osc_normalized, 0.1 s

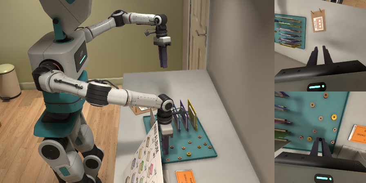R 559 -257 837, 0 0 -100, 22 -98 0, 13. L 542 253 1036, 6 -22 -97, -49 84 -22, 22. Base. Camera 592 -1345 1761, -12 87 -49, 99 10 -6

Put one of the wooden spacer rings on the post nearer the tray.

[-0.010, 0.006, 0.019, 0.000, 0.000, 0.000, 1.00, 0.000, 0.000, 0.000, 0.000, 0.000, 0.000, 0.66, 0.000, 0.000, 0.000]
